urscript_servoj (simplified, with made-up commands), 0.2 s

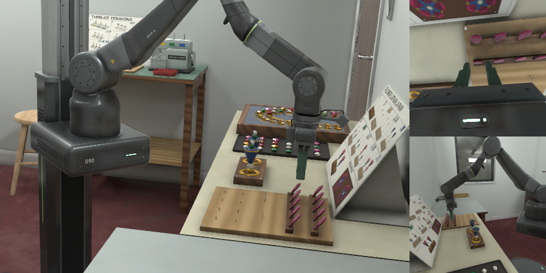R joints -34 57 63 0 59 -11, 611 293 72, -1 0 -100, 70 -71 0, 32. Torso joints 462. Base. Camera 1569 -739 538, -77 58 -27, 59 81 6
servoj([-0.5916, 1.0029, 1.1041, 0.0043, 1.0377, -0.1930])
rq_move(181)
set_torso([0.462])
set_base([0.000, 0.000, 0.0000])

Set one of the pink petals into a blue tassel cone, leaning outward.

servoj([-0.5912, 1.0158, 1.1057, 0.0013, 1.0171, -0.1920])
